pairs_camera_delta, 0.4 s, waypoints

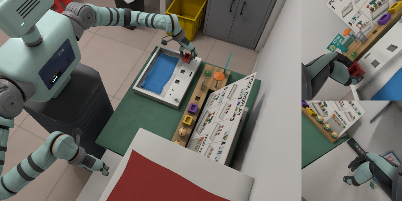R -189 256 916, 6 51 86, 90 35 -27, 24, tips 12 21 104, 18 58 105, 4 58 105. L 185 -223 1247, 6 51 86, -90 -35 28, 31, tips 13 -19 104, 18 -63 105, 4 -63 105. Base. Camera 1056, -6 -51 -86

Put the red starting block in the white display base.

R: position x=+0 y=+0 z=+0 grip=+1 thumb thumb_x=+1 thumb_y=-1 thumb_z=+0 index index_x=+0 index_y=+0 index_z=+0 middle middle_x=+0 middle_y=+0 middle_z=+1 | L: position x=+6 y=-6 z=+21 rotation rx=+0.3 ry=+0.0 rz=-0.2 grip=-15 thumb thumb_x=+1 thumb_y=-12 thumb_z=-3 index index_x=+0 index_y=+8 index_z=-2 middle middle_x=+0 middle_y=+6 middle_z=-2
